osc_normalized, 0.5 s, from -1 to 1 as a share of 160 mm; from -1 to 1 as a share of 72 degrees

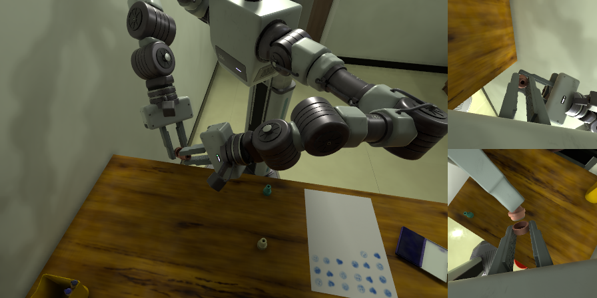R 479 267 214, 13 54 -83, 99 -3 13, 25. L 481 295 246, 52 -70 -50, 7 -54 84, 14. Camera 606 622 671, -39 -52 -76, -82 58 2

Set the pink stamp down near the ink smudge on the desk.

[0.004, 0.019, 0.016, 0.000, 0.000, 0.000, 0.68, -0.003, -0.005, 0.006, 0.000, 0.000, 0.000, 0.99]
